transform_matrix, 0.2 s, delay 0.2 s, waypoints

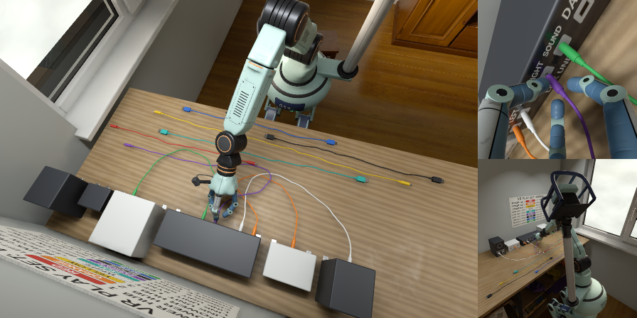R 663 -114 827, 74 1 -68, -68 1 -74, 26, tips 0 -20 147, 18 12 147, -18 11 147. Base. Camera 795 49 1649, -38 -18 -91, -31 95 -6
matrix: 0.002 -0.678 0.735 0.663 -1.000 0.005 0.008 -0.114 -0.010 -0.735 -0.678 0.827; gripper: 0.026; thumb: 0.000 -0.020 0.147; index: 0.018 0.012 0.147; middle: -0.018 0.011 0.147
base: 0.000 0.000 0.000

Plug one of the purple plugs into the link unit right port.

matrix: 0.005 -0.520 0.854 0.656 -1.000 0.003 0.007 -0.115 -0.006 -0.854 -0.520 0.824; gripper: 0.023; index: 0.016 0.010 0.146; middle: -0.017 0.010 0.147
base: 0.000 0.001 0.000
